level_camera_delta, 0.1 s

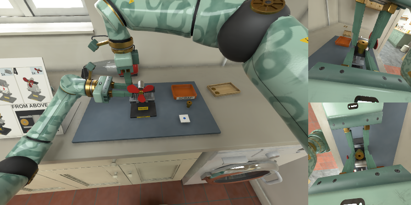R -94 261 357, 1 100 0, -18 0 98, 31. L -98 300 357, 99 14 7, 7 -1 -100, 32. Base. Head -5 46. Camera 1353, 0 72 70, 100 0 0

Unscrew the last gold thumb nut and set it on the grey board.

R500500500500562500500 L500500500500500500468 B500500500
